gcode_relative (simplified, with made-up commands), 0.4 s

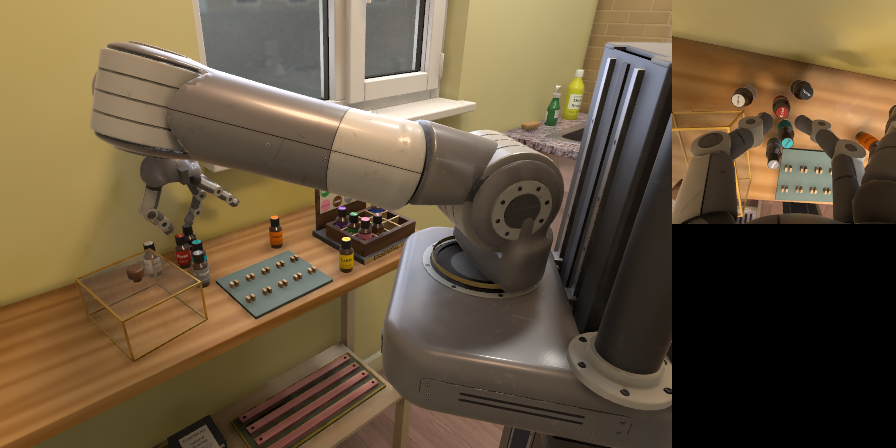R 671 -227 119, 11 -12 -99, -49 -87 5, 27, tips 0 -26 175, 30 124 157, 0 24 178, -30 125 157. Base. Camera 117 515 543, 23 -86 -45, -97 -25 -1

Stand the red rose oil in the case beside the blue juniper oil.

G91 G1 X5.2 Y-0.8 Z-9.9 A0.0 B0.0 C0.0 S26.5
